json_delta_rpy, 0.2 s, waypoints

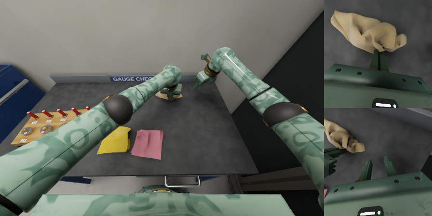R 646 -213 924, 28 18 -94, 54 -84 0, 34. L 621 -52 851, 25 -4 -97, -16 -99 0, 2. Base. Head 0 52. Camera 151 0 1344, 62 0 -79, 0 -100 0

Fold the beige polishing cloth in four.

{"right": {"position": {"x": -2.9, "y": 7.5, "z": -8.4}, "rotation": {"roll": -1.5, "pitch": 2.1, "yaw": 2.2}, "grip": 0.28}, "left": {"position": {"x": -7.9, "y": 8.8, "z": 10.0}, "rotation": {"roll": -0.3, "pitch": -0.4, "yaw": -3.0}, "grip": 0.01}}
